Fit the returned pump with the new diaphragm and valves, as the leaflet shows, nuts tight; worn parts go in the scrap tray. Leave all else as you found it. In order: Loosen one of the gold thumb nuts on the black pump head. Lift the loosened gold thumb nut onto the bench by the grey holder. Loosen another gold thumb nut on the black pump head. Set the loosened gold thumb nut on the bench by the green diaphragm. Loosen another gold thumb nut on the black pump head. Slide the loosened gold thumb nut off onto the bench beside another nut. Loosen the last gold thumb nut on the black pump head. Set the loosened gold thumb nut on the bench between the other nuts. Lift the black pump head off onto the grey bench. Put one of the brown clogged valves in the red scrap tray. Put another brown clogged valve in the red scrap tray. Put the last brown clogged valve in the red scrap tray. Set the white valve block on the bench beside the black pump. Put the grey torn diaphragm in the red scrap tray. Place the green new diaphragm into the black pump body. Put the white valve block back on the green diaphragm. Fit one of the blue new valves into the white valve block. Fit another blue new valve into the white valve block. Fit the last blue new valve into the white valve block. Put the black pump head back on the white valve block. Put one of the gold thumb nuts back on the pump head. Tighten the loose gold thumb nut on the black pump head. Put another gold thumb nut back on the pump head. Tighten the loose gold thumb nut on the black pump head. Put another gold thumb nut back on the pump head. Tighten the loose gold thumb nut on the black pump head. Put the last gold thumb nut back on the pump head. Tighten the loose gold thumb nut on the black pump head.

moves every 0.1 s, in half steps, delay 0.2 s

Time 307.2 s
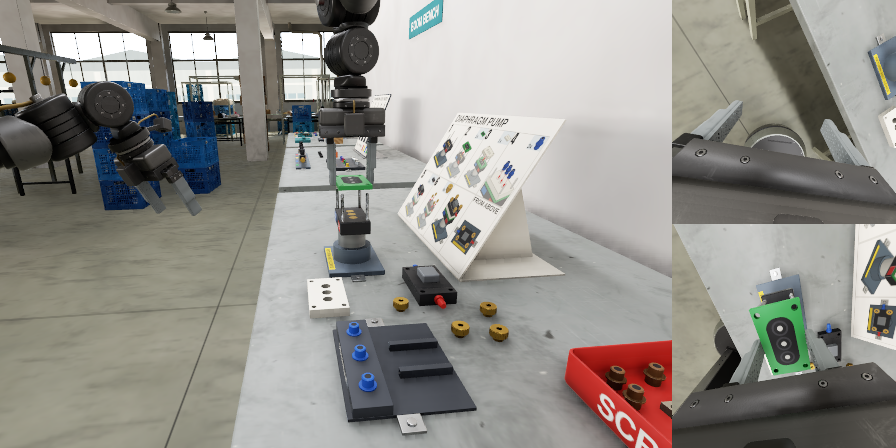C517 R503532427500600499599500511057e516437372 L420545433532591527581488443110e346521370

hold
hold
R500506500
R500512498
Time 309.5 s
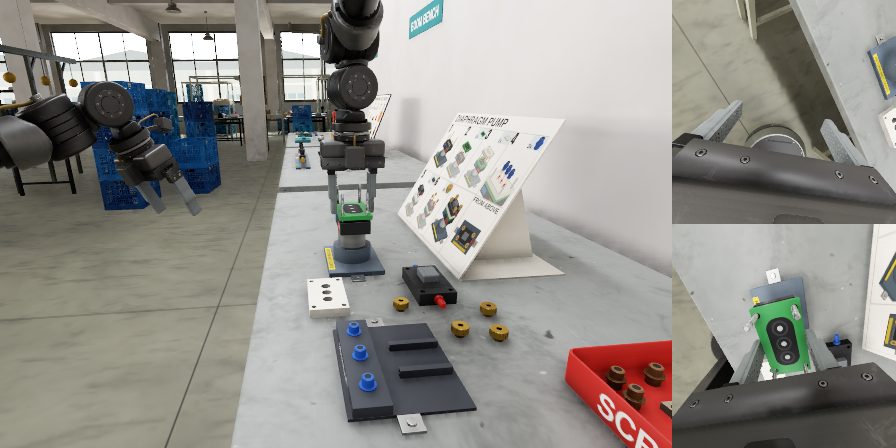C517 R504546427500600500599500511057e511447374 L421545432532591527581488443110e346521370

hold
hold
hold
R501476494e516476493
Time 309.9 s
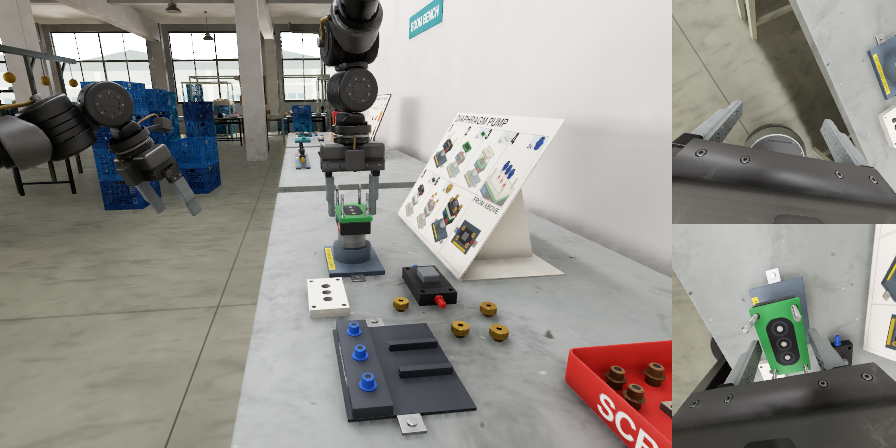C517 R504547427500600500599500511066e511447374 L421545432532591527581488443110e346521370

R501458486e529462487
R505460462
R509482432500500500503
R505508409
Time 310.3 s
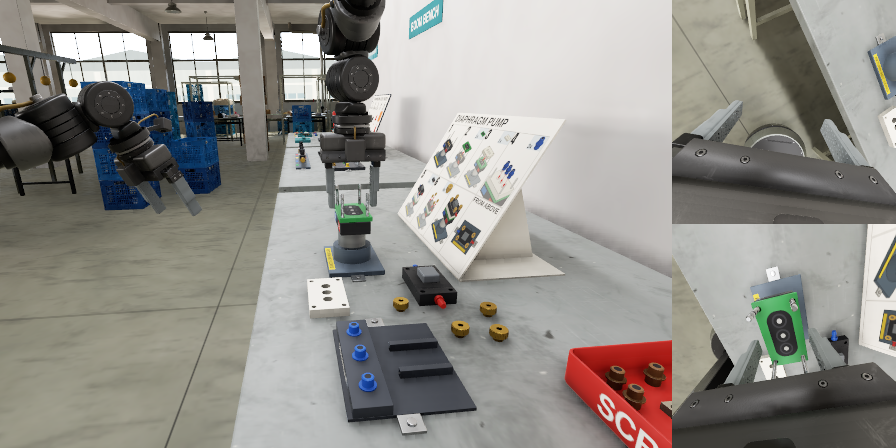C517 R504541425500600500599500511066e514443373 L421545432532591527581488443110e347521370

R497528396
R479548396
R466560410e525540456
R454572422
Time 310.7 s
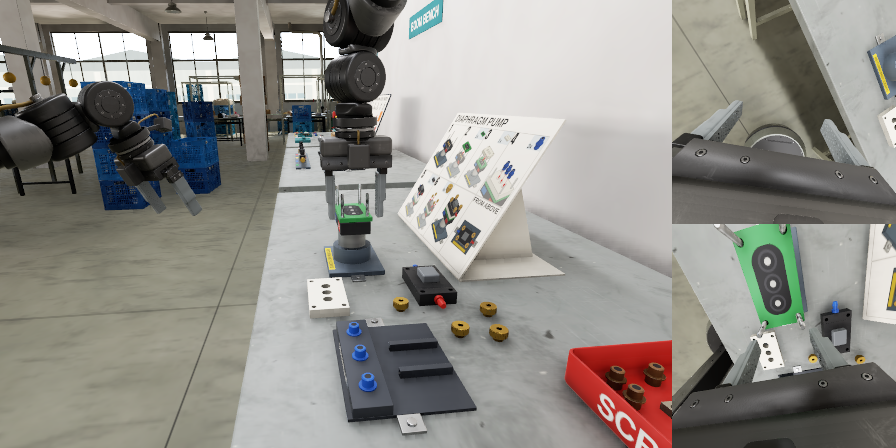C517 R505544406500600500599500511069e527443361 L421545432532591527581488443110e347521370

R453572436
R459562450
R470542466
R483524481
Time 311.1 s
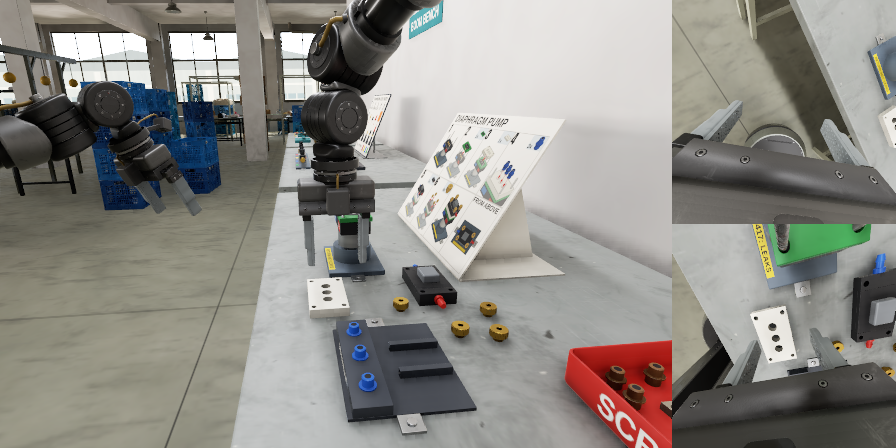C517 R496558391500600500599500511069e530453354 L421545432532591527581488443110e346521370

hold
hold
hold
hold
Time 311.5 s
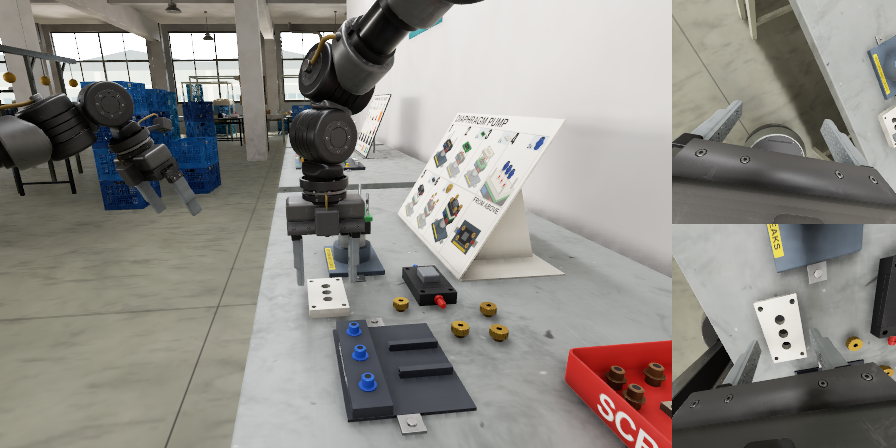C517 R493562388500600500599500511069e529458352 L421545432532591527581488443110e346521370

R500520502
R500540502
R500542500
R500526500
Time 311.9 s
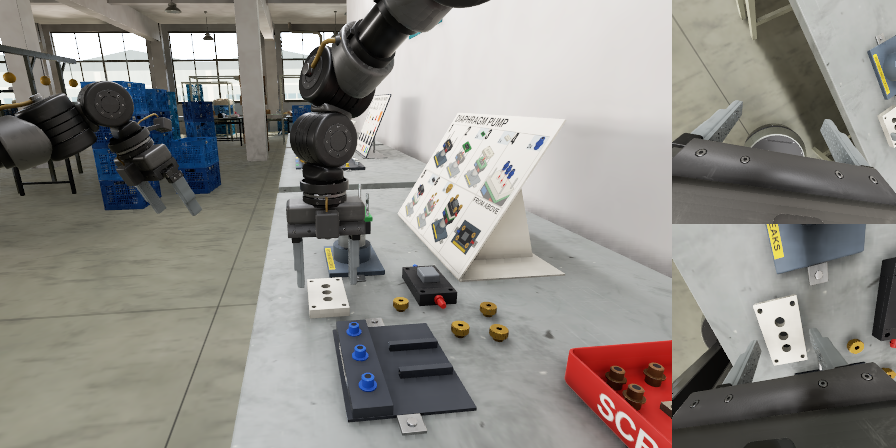C517 R493565388500600500599500511069e528459352 L421545432532591527581488443110e346521370

R500512500
hold
hold
R498500500500500500460
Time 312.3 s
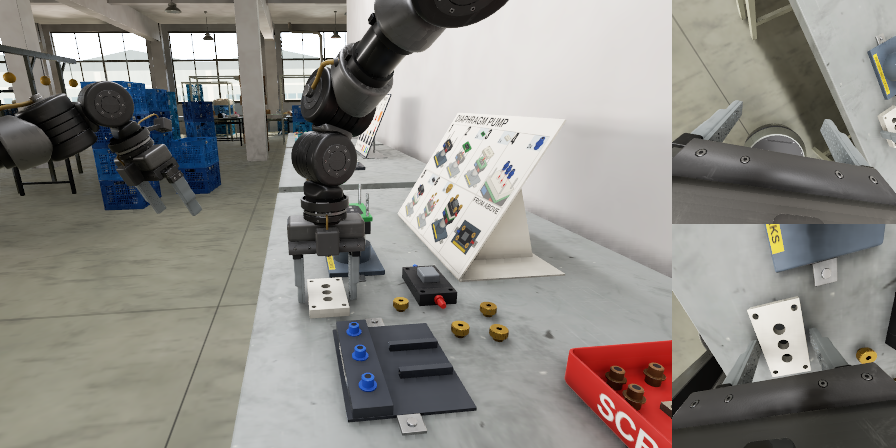C517 R493570388500600500599500511069e526463352 L421545432532591527581488443110e346521370

R500500500500500500460
R500500500500500500460
R500500500500500500460
R500500500500500500490
R500500500500500500490
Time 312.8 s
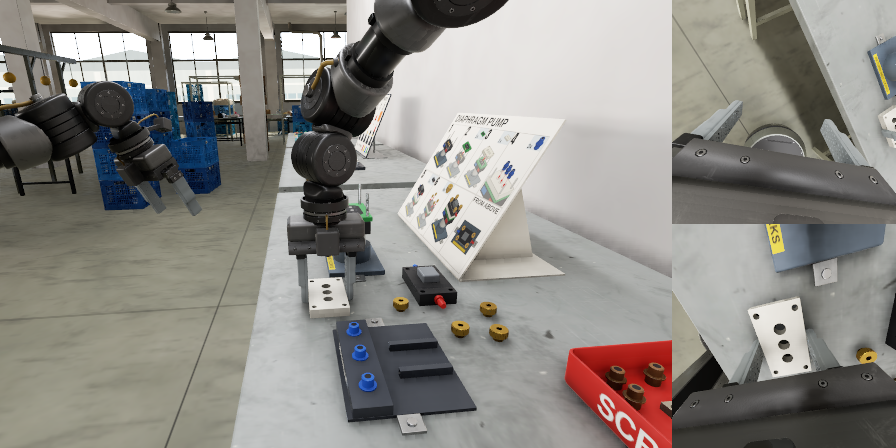C517 R493570388500600500599500511057e526463352 L421545432532591527581488443110e346521370

R500500500500500500490
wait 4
R500472500e509478504
R500446500e518460503
R500426502e520450504
R497422504e517448505
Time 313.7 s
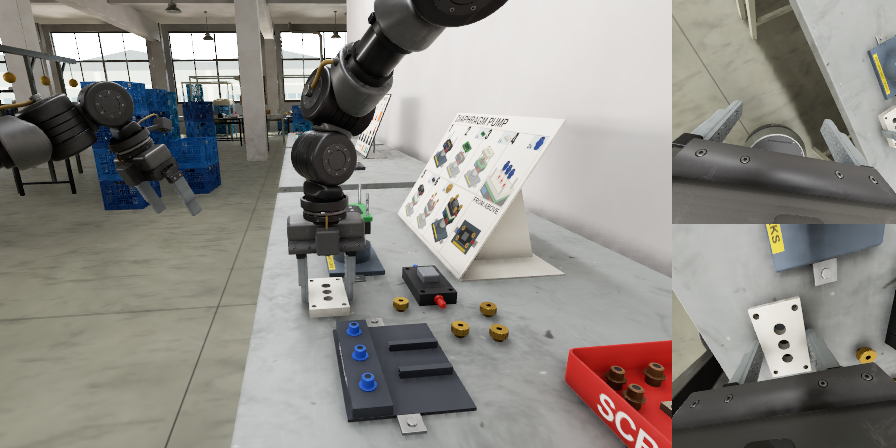C517 R493568388500600500599500511057e527462352 L421545432532591527581488443110e346521370

R493414517
R486408534
R483402558
R490402577
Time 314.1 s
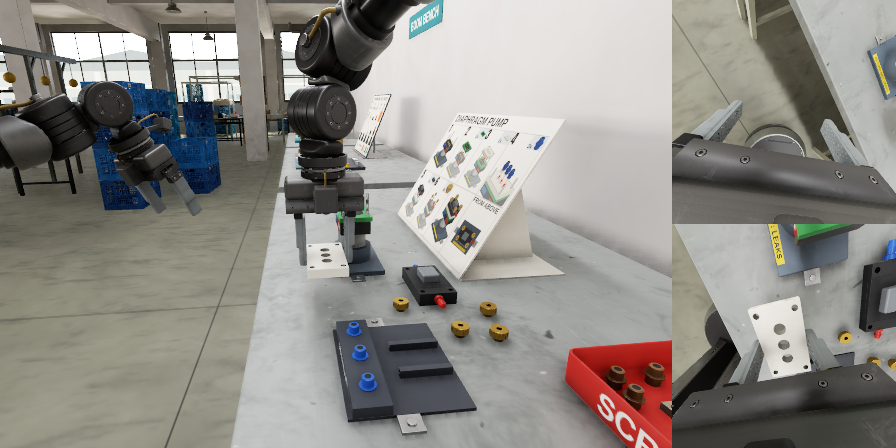C517 R492552390500600500599500511057e530451354 L421545432532591527581488443110e347521370

R509414595
R529438603e464446550
R553466608
R566488602
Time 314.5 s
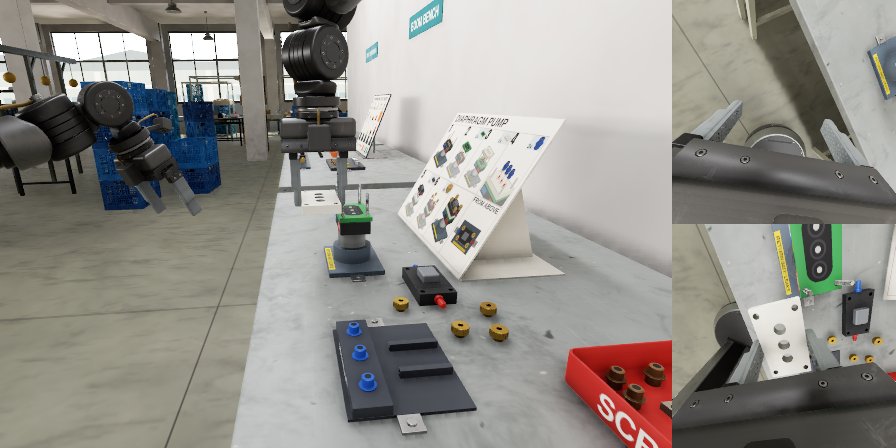C517 R491533404500600500599500511057e527439363 L421545432532591527581488443110e346521370

R555512575
R536524549502500498500
R516520521
R507508505
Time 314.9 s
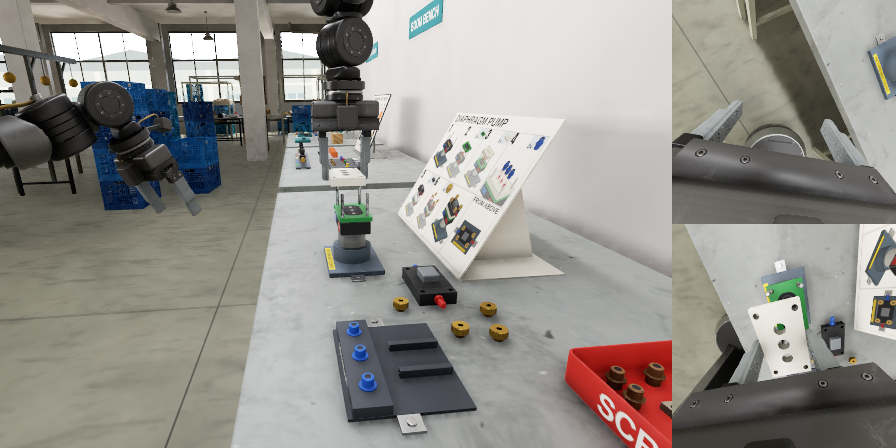C517 R502529424499600499599501511057e518435371 L421545432532591527581488443110e346521370

hold
hold
hold
hold
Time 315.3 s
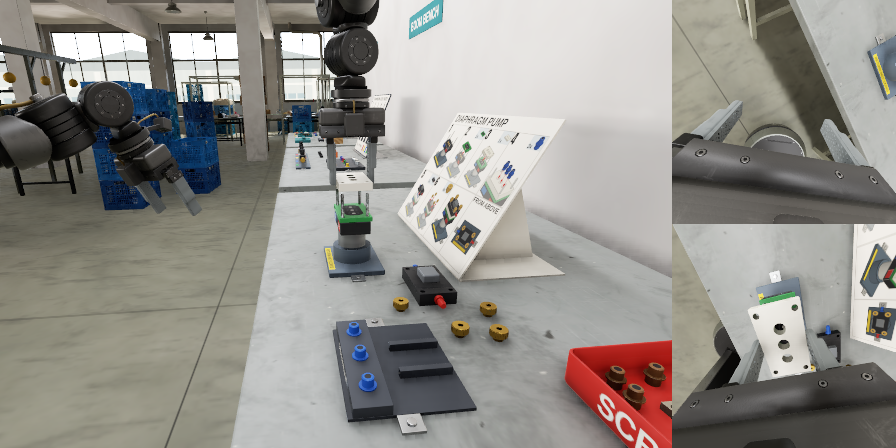C517 R504532427500600500599500511057e515437373 L421545432532591527581488443110e346521370

hold
R498500500
hold
hold
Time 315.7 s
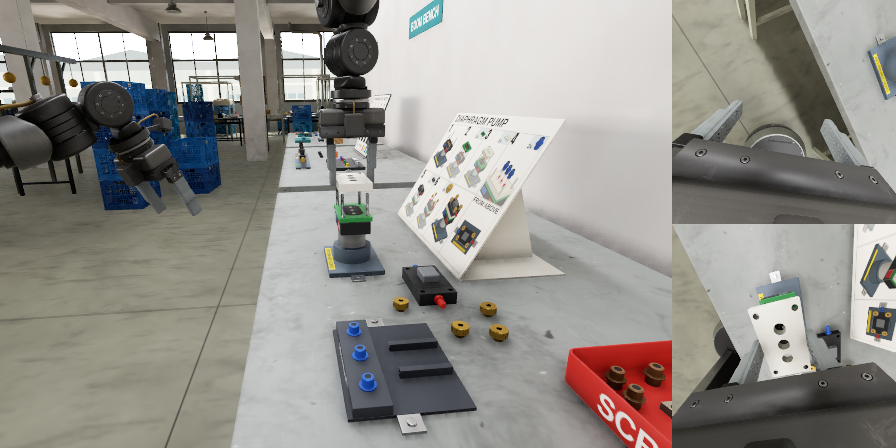C517 R504532427500600500599500511057e515437373 L421545432532591527581488443110e346521370

hold
R500506500
R500512500
R500514500
R500510500
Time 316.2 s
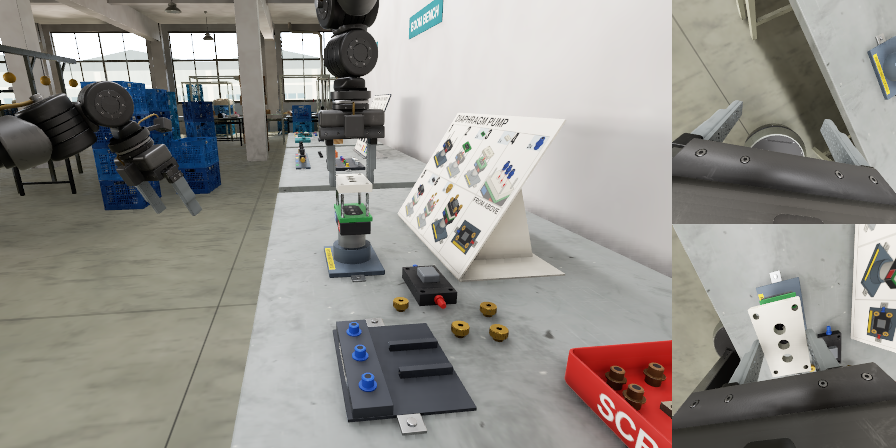C517 R504533427500600500599500511057e515437373 L421545432532591527581488443110e346521370

R500506500
hold
hold
hold
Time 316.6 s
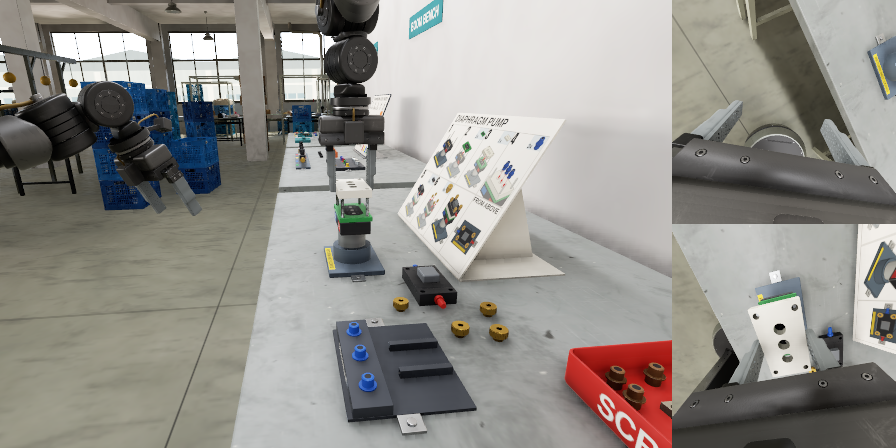C517 R504535427500600500599500511057e515439373 L421545432532591527581488443110e346521370

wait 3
R500498498
hold
R500498500
hold
hold
R500520500
R500540500
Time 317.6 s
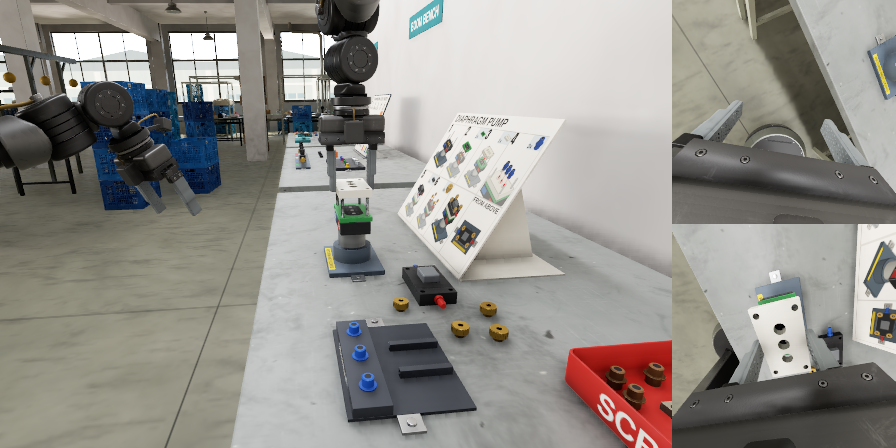C517 R504535427500600500599500511057e515439373 L421545432532591527581488443110e346521370

R500546498
R500534500
R500520500
R500508500500500500511
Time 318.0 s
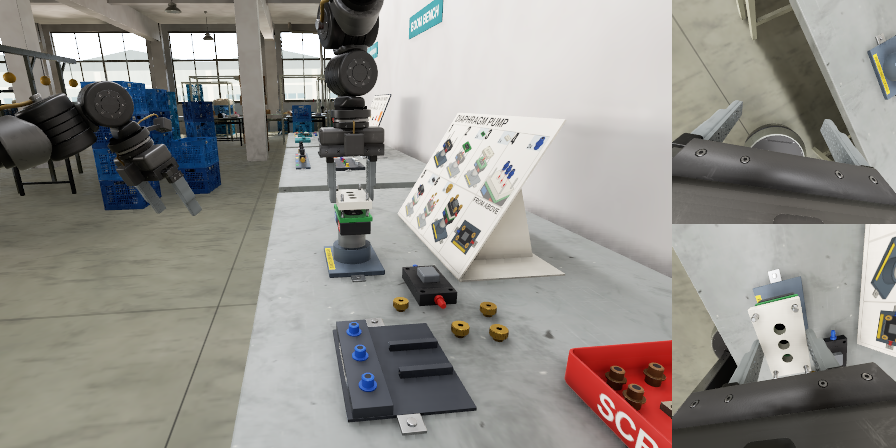C517 R504541427500600500599500511057e513443374 L421545432532591527581488443110e346521370

R500502500
hold
hold
hold
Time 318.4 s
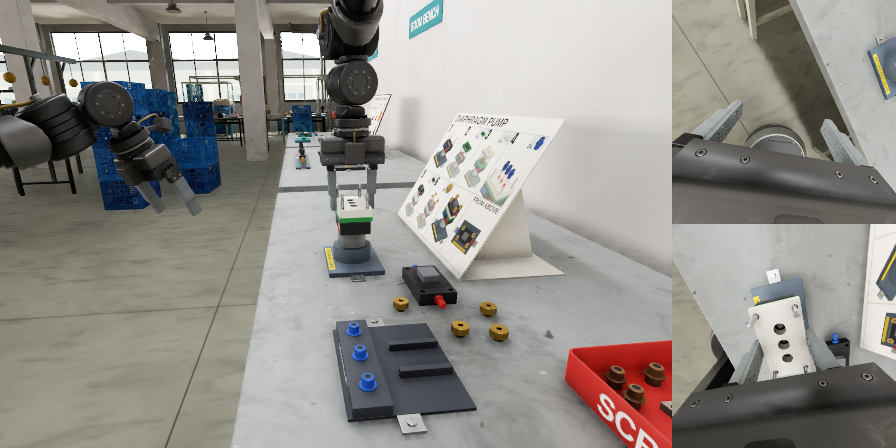C517 R504544427500600500599500511064e512445374 L421545432532591527581488443110e346521370

hold
R496474497
R491454492e520462493
R476456475
R461480448500500500460
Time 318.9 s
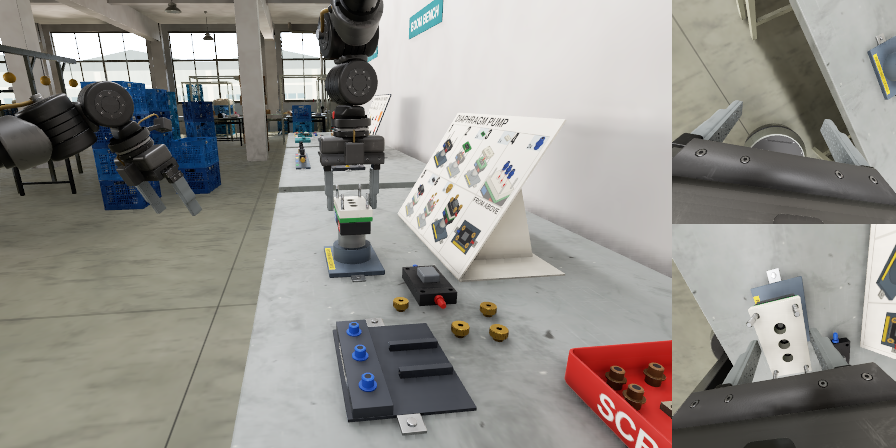C517 R504543427500600500599500511068e513444374 L421545432532591527581488443110e346521370

R460504419500500500460
R472520397500500500460
R489534386500500502464
R501538384500500502500e556524429
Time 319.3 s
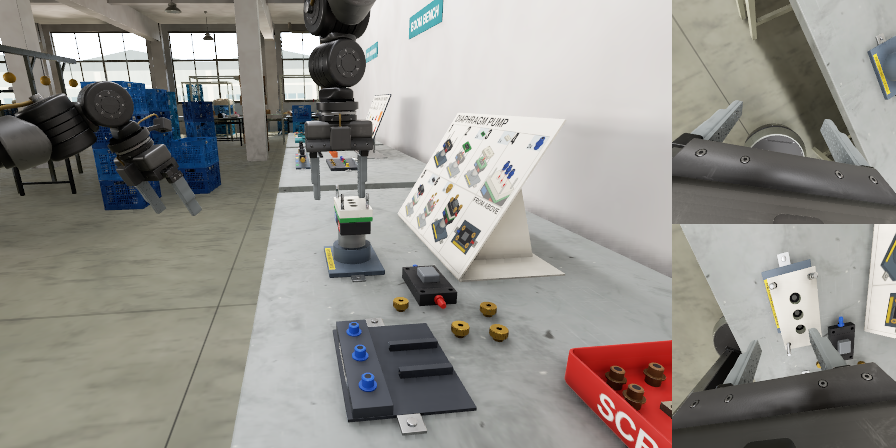C517 R497537417501600500599499511060e520440368 L420545432532591527581488443110e347521370

R510542384e550524428
R513540386e547524425
R513542386
R515542387
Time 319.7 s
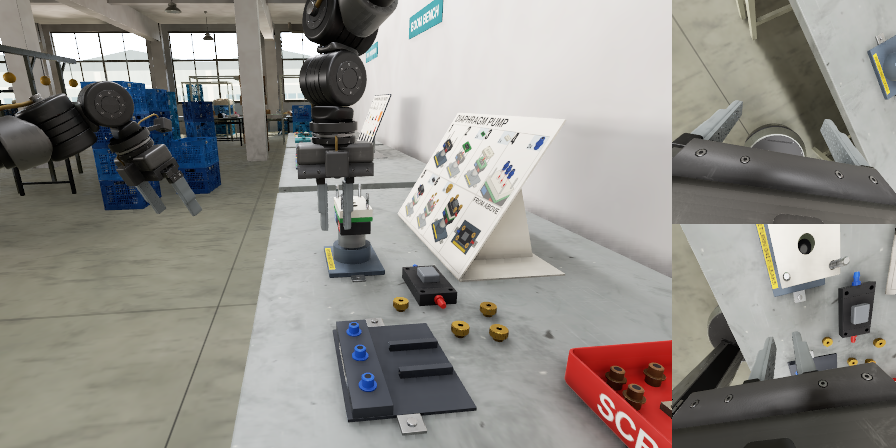C517 R497545394500600501599500511024e532445354 L421545432532591527581488443110e347521370

R514540391
R513538397
R510528423
R506518448
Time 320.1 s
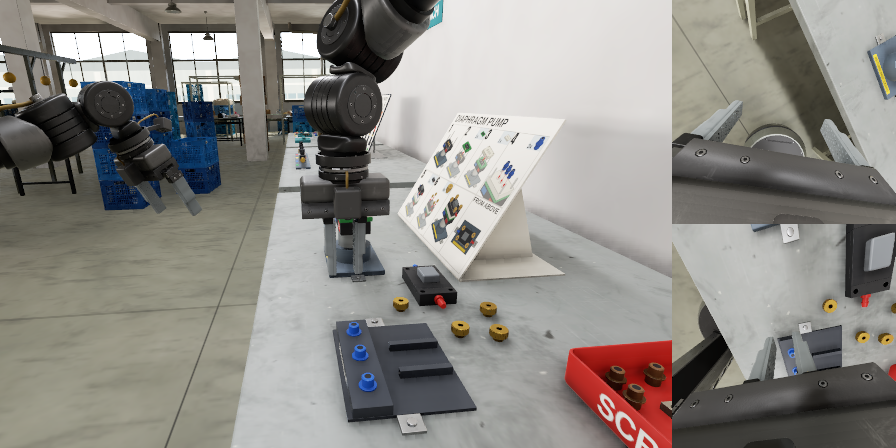C517 R500553371500600500599500511024e540452337 L421545432532591527581488443110e347521370

R502508476
hold
hold
R500500500
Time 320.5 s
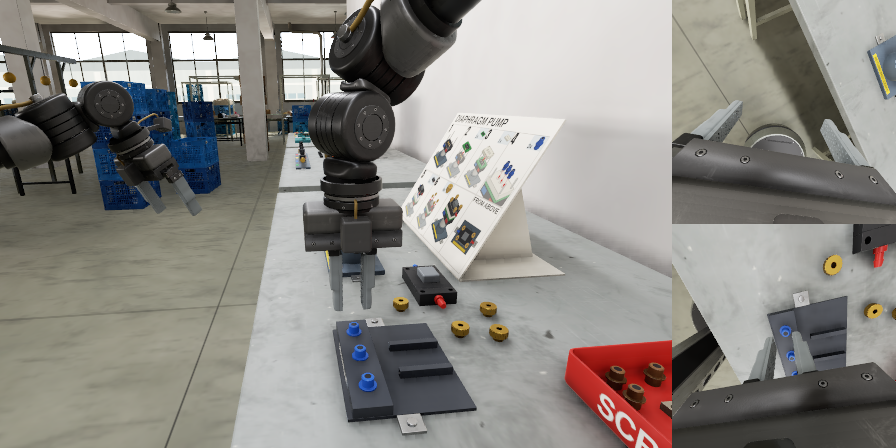C517 R502557359500600500599500511024e543455327 L421545432532591528581488443110e347521370

hold
R500512498e497502506
R502532498
R502540500
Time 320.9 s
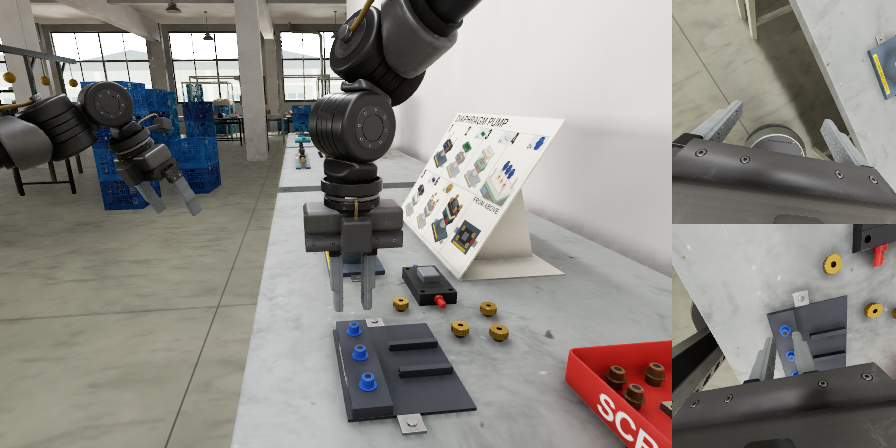C517 R502557359500600500599500511024e543455327 L421545432532591527581488443110e347521370

R502534500
R500520500
hold
hold
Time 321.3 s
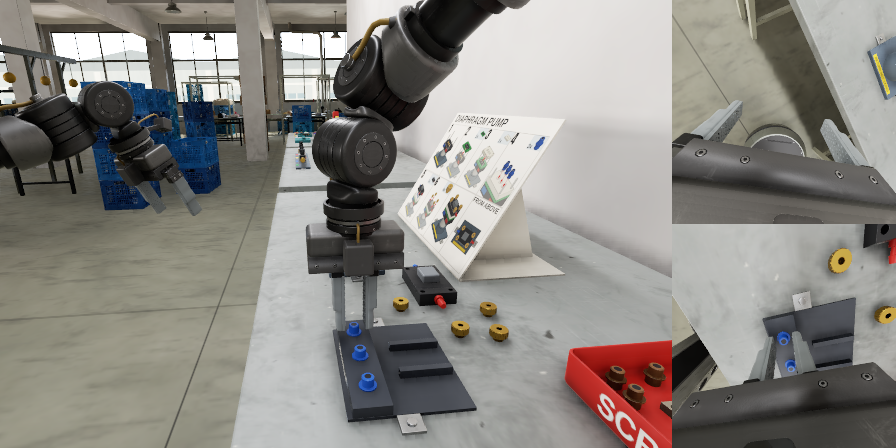C517 R502565359500600500599500511024e542458328 L421545432532591527581488443110e347521370

hold
R502500500500500500476
hold
hold
hold
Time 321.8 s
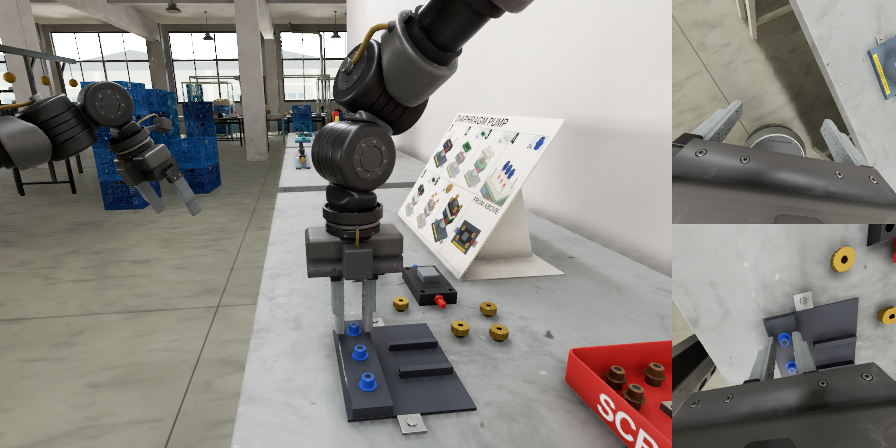C517 R502565359500600500599500511024e541459327 L421545432532591527581488443110e347521370

hold
hold
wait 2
R500472502
R498444510
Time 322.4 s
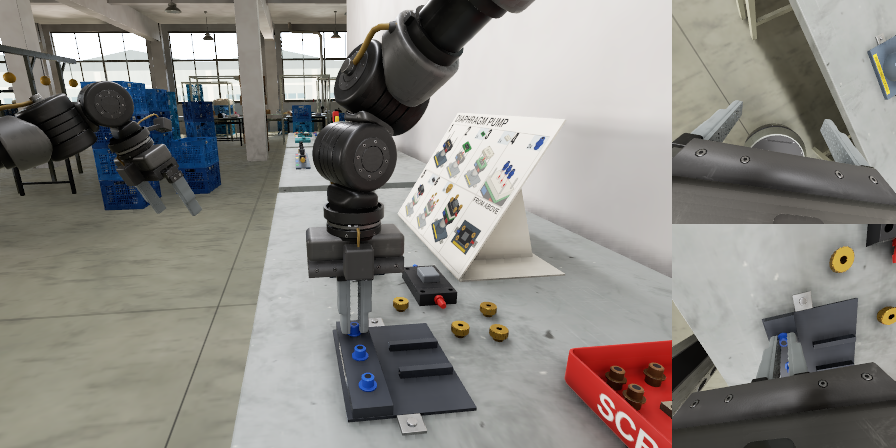C517 R502565359500600500599500511011e542459327 L421545432532591527581488443110e347521370

R500428535
R500428563
R501428594e486446573
R502430610e479446581
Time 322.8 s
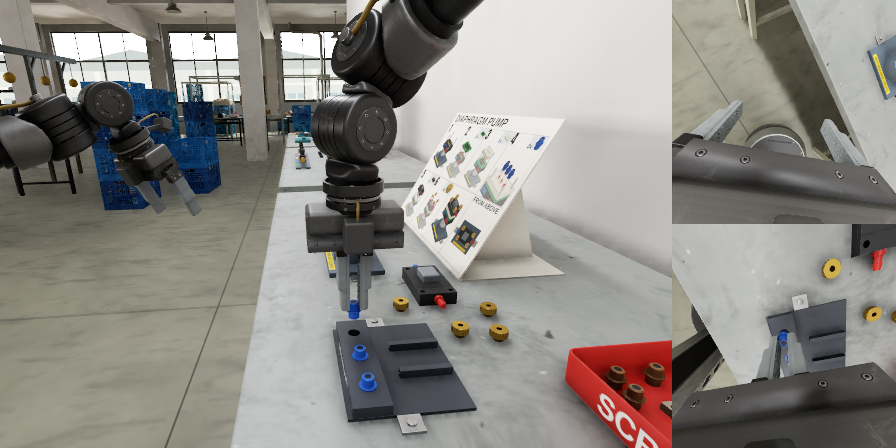C517 R502556362500600501599500511011e543453329 L421545432532591528581488443110e347521370

R503430616e472446582
R503430615
R503432616
R502438618
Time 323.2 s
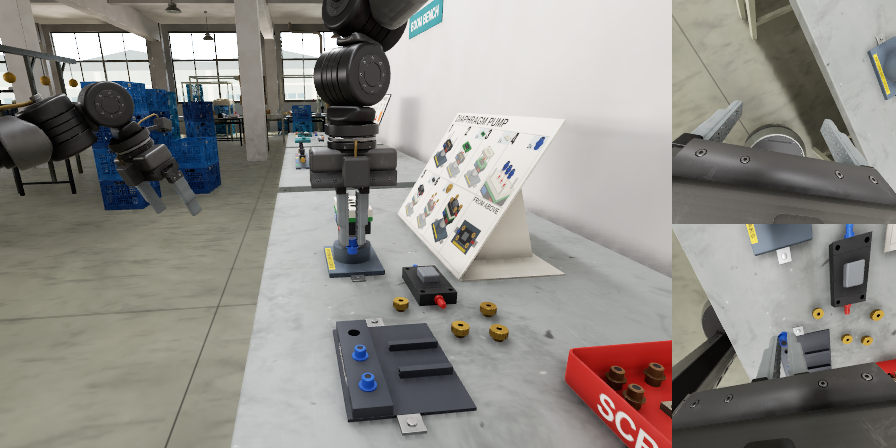C517 R503542382500600500599500511011e539443344 L421545432532591527581488443110e346521370

R503450623
R502466629
R502494629e418492588
R502520618
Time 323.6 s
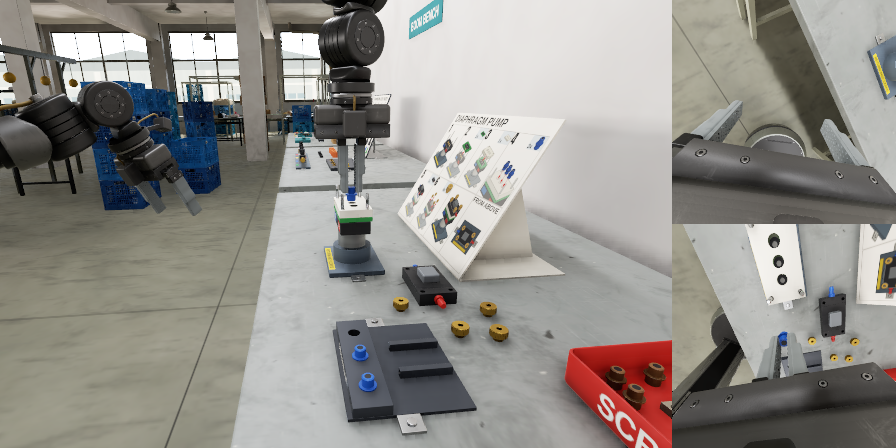C517 R503529406500600500599501511011e530435359 L421545432532591528581488443110e346521370

R502540588
R501548549
R503536519
R504516503
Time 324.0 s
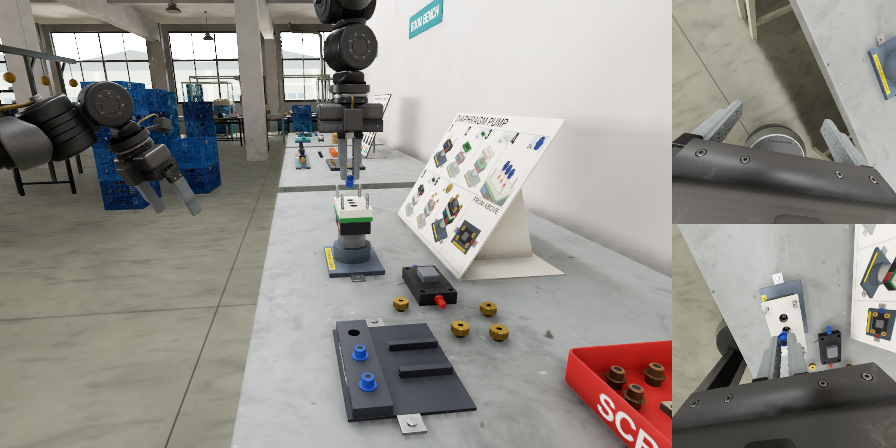C517 R503531430499600499599501511011e513436375 L421545433532591527581488443110e347521370

R502504498
hold
hold
hold
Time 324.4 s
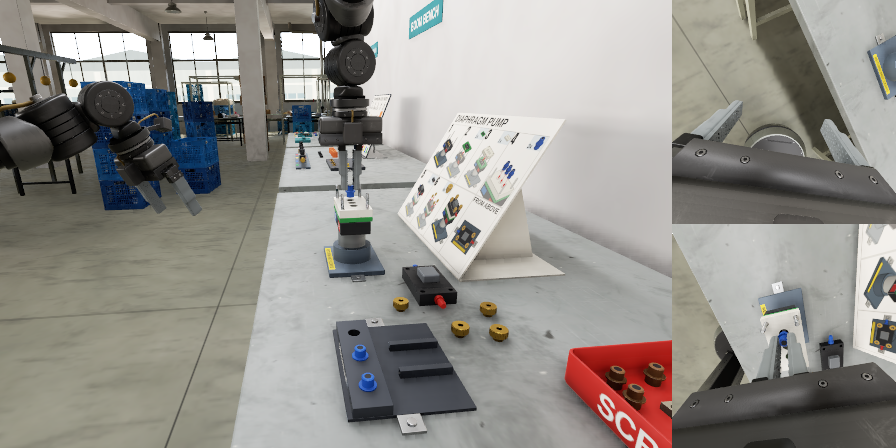C517 R503536432500600500599500511011e509440378 L421545432532591528581488443110e347521370

R502508500
R502516498
R500522498
R498520500
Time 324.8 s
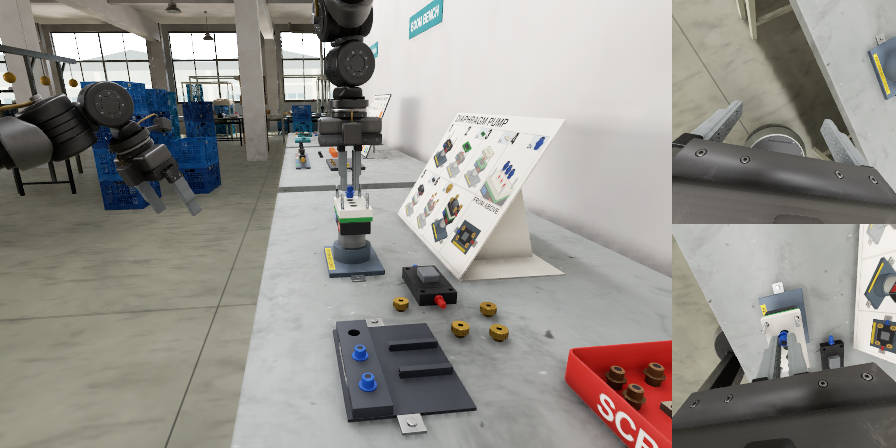C517 R503536433500600500599500511011e509440378 L421545432532591527581488443110e347521370

hold
hold
R500502500
hold
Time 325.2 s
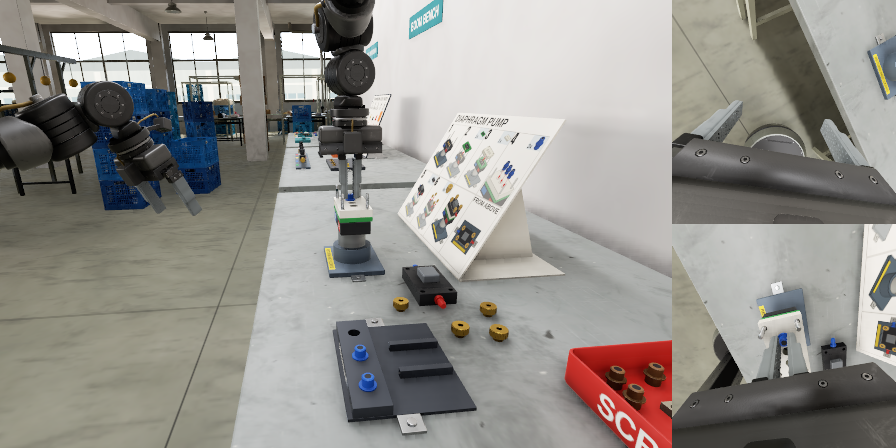C517 R503540432500600500599500511011e507443378 L421545432532591527581488443110e347521370

hold
R500502500500502500513
hold
R500502500500500500500
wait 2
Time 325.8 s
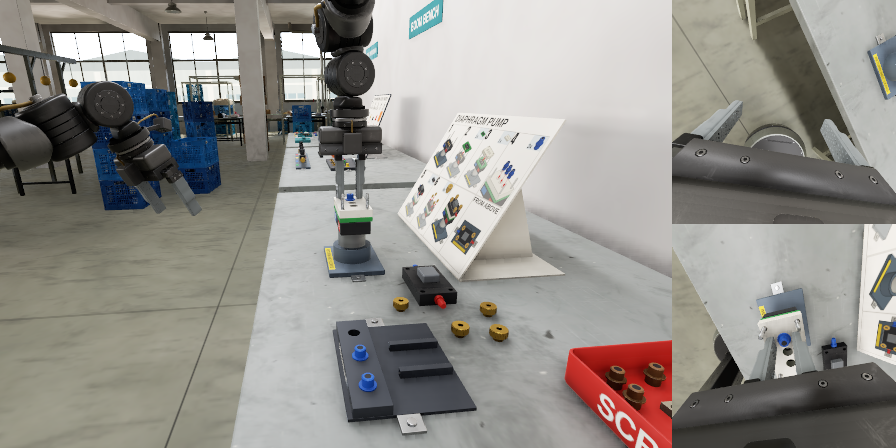C517 R503540432500600500599500510024e507443378 L421545432532591527581488443110e347521370

hold
R501476496
R501456486
R502458458
R500480423e573476445
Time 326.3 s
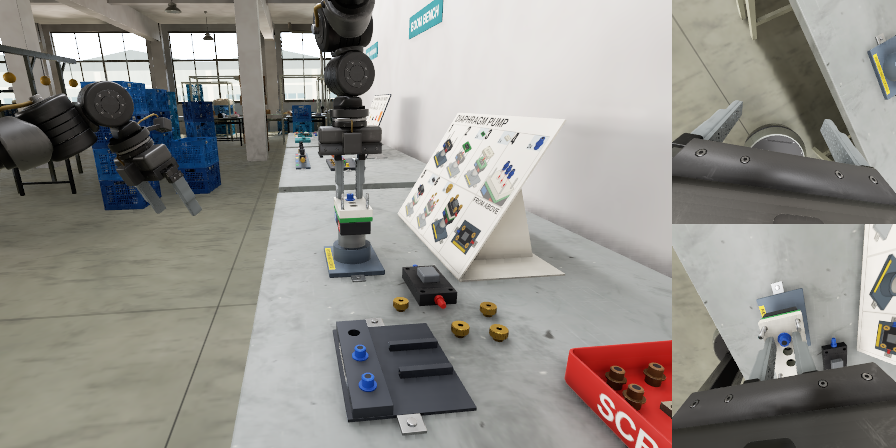C517 R503539432500600500599500511024e508442378 L421545432532591527581488443110e347521370

R501494394
R500500380
R499506376
R499512374
